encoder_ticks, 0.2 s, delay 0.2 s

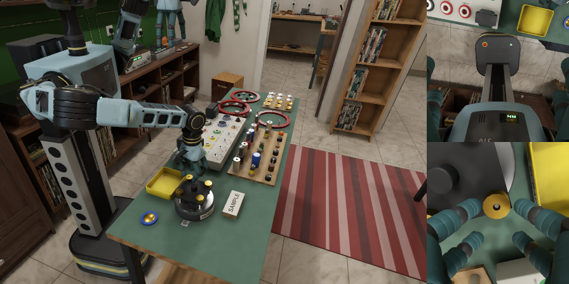R joints 108 34 -121 89 -74 70 74, 521 -178 105, 0 0 -100, -90 44 0, 29, tips 19 -23 131, 19 23 131, -19 23 131, -19 -23 131. L joints 154 -6 -128 47 -18 111 -46, 412 0 510, 0 0 -100, 0 -100 0, 112, tips 19 66 131, 19 -66 131, -19 -66 131, -19 66 131. Torso joints 675. Base. Camera 702 -811 680, -14 82 -56, 98 19 3
3276,2438,669,3056,1208,2849,2887,29,19,-23,131,19,23,131,-19,23,131,-19,-23,131,3799,1977,595,2580,1841,3311,1522,112,19,66,131,19,-66,131,-19,-66,131,-19,66,131,675,0,0,2048

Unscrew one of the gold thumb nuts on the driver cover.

3302,2427,619,3027,1248,2826,3441,19,19,-18,131,19,17,131,-19,17,131,-19,-16,131,3800,1979,595,2584,1841,3309,1523,112,19,66,131,19,-66,131,-19,-66,131,-19,66,131,675,0,0,2048
